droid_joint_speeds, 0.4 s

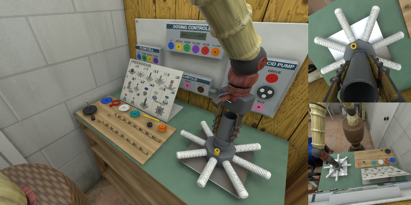R joints 36 32 23 77 0 46 0, 576 -396 162, 1 -1 -100, 59 81 0, 48. Torso joints 282. Base. Camera 112 -348 571, 73 39 -56, 45 -89 -3

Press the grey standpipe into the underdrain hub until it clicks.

[0.00, 0.01, 0.00, -0.02, 0.00, 0.01, 0.00, 0.56, 0.000, 0.000, 0.000, 0.000]
